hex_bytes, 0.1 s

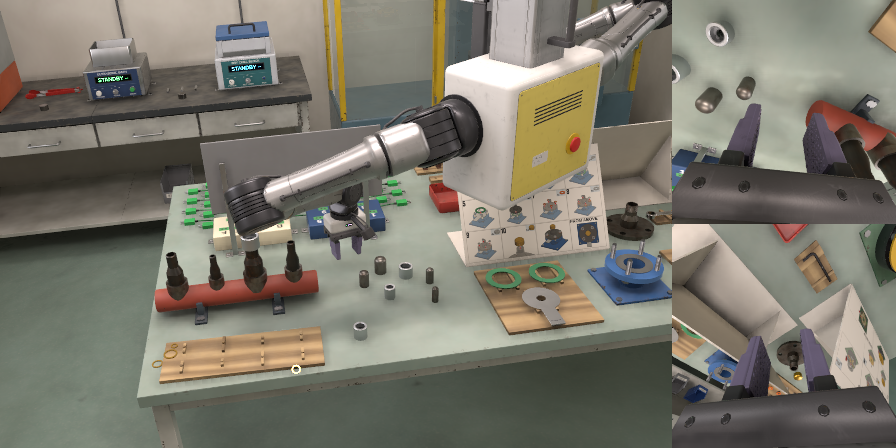R 514 707 1839, 0 100 0, 35 0 94, 34. L -25 891 1422, 0 100 0, -92 0 -39, 45. Base. Camera 1045, -3 50 87, 100 6 0

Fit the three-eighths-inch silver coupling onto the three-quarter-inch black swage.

800800800800800800A4585A72D8B780080080084B800800800
